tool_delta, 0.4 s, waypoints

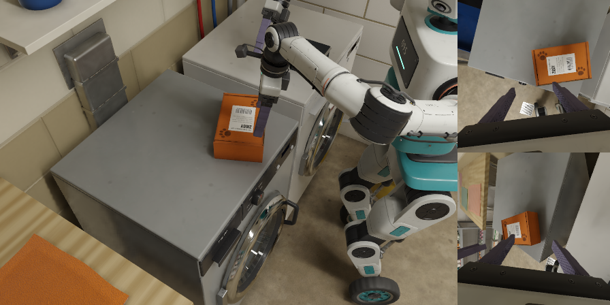R 99 793 1118, -30 76 -57, 35 65 68, 100. L 74 761 785, -14 99 3, 12 -1 99, 100. Base. Camera 962, -1 75 66, 100 1 0

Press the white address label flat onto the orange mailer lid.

R500501499499499501500 L500497500501499500500 B500500500
